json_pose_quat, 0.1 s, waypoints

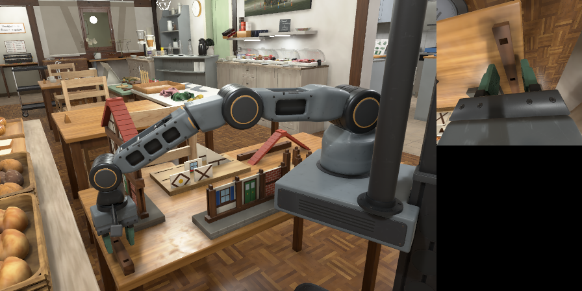R 445 495 53, 0 0 -100, 34 94 0, 42. Base. Camera -157 840 521, 59 -74 -33, -79 -61 -4
{"arm": {"position": [0.445, 0.495, 0.053], "rotation": [0.000, 0.174, 0.985, -0.002], "gripper": 0.042}, "base": [0.000, 0.000, 0.000]}

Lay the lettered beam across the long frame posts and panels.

{"arm": {"position": [0.444, 0.495, 0.044]}, "base": [0.000, 0.000, 0.001]}
